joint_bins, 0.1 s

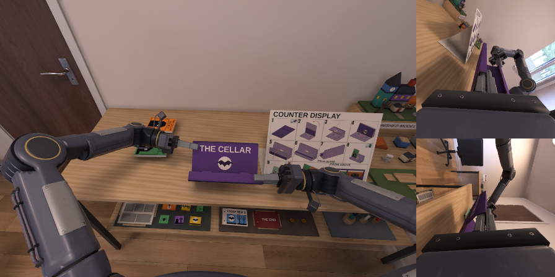R joints 66 56 59 108 24 61 -36, 408 -132 968, -1 100 -1, -11 1 99, 2. L joints 29 54 30 79 38 74 -75, 529 78 976, -11 -99 -12, -72 0 69, 2. Torso joints 464. Base. Camera 55 4 1481, 72 4 -70, 6 -100 0

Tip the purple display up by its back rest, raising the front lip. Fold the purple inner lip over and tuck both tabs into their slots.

122 124 119 126 134 131 152 1 128 128 128 128 128 128 128 1 128 128 128 128
